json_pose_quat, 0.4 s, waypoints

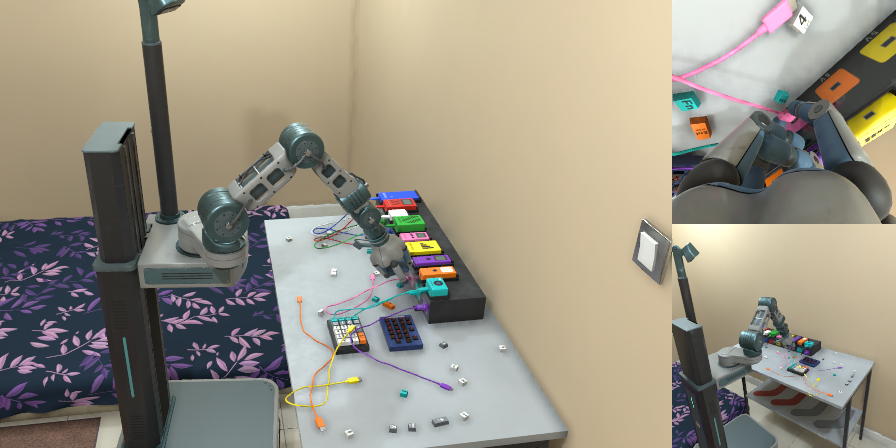R 632 7 42, 47 13 -87, 87 12 48, 0, tips 0 21 128, 21 0 162, 0 -19 95, -9 0 159. Base. Camera 322 -1707 1115, 6 89 -46, 100 -6 2
{"arm": {"position": [0.632, 0.007, 0.042], "rotation": [0.138, 0.630, 0.735, 0.209], "gripper": 0.000, "thumb": [0.000, 0.021, 0.128], "index": [0.021, 0.000, 0.162], "middle": [0.000, -0.019, 0.095], "ring": [-0.009, 0.000, 0.159]}, "base": [0.000, 0.000, 0.000]}

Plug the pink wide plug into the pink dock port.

{"arm": {"position": [0.636, 0.006, 0.042], "rotation": [0.153, 0.626, 0.730, 0.228], "thumb": [0.000, 0.027, 0.122], "index": [0.008, 0.000, 0.157], "middle": [0.000, -0.023, 0.098], "ring": [0.002, 0.000, 0.153]}}
